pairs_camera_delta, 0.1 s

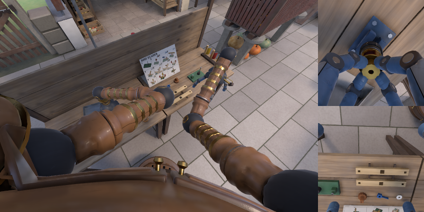R 371 -136 909, 0 49 87, -99 -13 8, 195, tips 0 -110 179, 109 0 179, 0 109 179, -109 0 179. L -358 59 990, 0 49 87, 89 -40 22, 23, tips 0 21 178, 21 0 178, -1 -22 178, -22 1 178. Base. Camera 1057, 0 -49 -87

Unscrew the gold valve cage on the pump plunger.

R: position x=+0 y=+0 z=+0 thumb thumb_x=+0 thumb_y=+0 thumb_z=+0 middle middle_x=+0 middle_y=+0 middle_z=+0 | L: position x=+0 y=+0 z=-1 rotation rx=-0.3 ry=-12.7 rz=-22.7 grip=-15 thumb thumb_x=+0 thumb_y=-25 thumb_z=-16 index index_x=-38 index_y=+0 index_z=-27 middle middle_x=+1 middle_y=+37 middle_z=-25 ring ring_x=+38 ring_y=-1 ring_z=-27 | base forward=+0 left=+0 turn_left=+0.0
